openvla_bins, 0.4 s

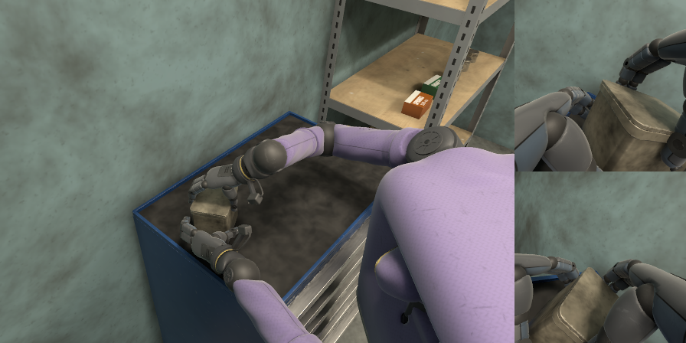R -100 72 960, -17 66 73, -97 -26 2, 83, tips 16 -7 105, 26 93 106, 7 93 106. L -111 132 975, 8 -27 96, 99 12 -5, 83, tips 17 22 98, 26 -100 101, 7 -100 101. Camera 783, 3 -76 -65

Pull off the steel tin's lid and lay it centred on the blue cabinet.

128 128 128 128 128 128 210 128 128 128 128 128 128 128 128 128 128 128 129 128 128 128 255 128 132 126 128 133 132 128 133 132
